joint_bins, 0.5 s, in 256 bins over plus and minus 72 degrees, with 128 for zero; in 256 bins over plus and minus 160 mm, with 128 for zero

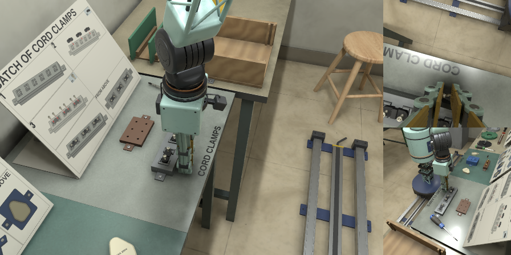R joints 43 48 108 0 24 129, 573 -510 23, 0 0 -100, -13 99 0, 15. Torso joints 145. Camera 394 28 726, 21 -67 -71, -96 -29 0

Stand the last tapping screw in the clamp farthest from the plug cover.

130 127 132 128 126 126 13 128
